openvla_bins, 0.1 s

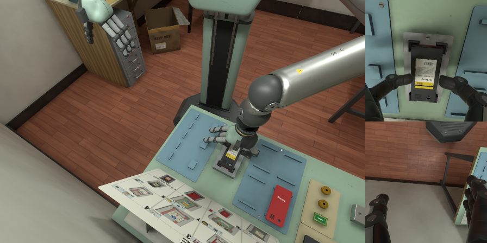R -241 -255 625, 5 54 84, 93 28 -23, 126, tips 0 -75 145, 23 74 147, 0 74 147, -23 74 147. L 182 99 671, 2 53 85, 86 43 -29, 38, tips 0 28 129, 23 -102 129, 0 -27 131, -23 -102 129. Base. Camera 660, -5 -54 -84

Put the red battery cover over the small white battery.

128 128 128 128 128 128 255 128 128 128 128 128 128 128 128 128 128 128 128 134 134 118 128 128 128 105 128 128 128 128 128 128 128 128 128 128 128 128 128 128 128
